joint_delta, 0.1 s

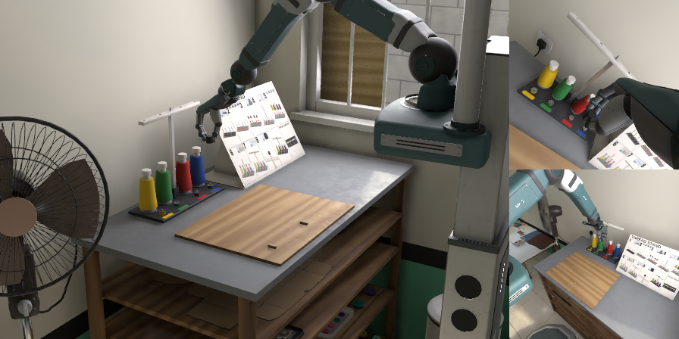R joints 6 54 88 1 0, 716 -52 223, 0 0 -100, 99 -10 0, 13, tips 15 33 123, 24 60 125, 6 62 125. Torso joints 816. Base. Camera -328 1674 846, 43 -84 -34, -89 -46 0

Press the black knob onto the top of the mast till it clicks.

R491497414588500487t501520493i498489496m499490496 B500500500
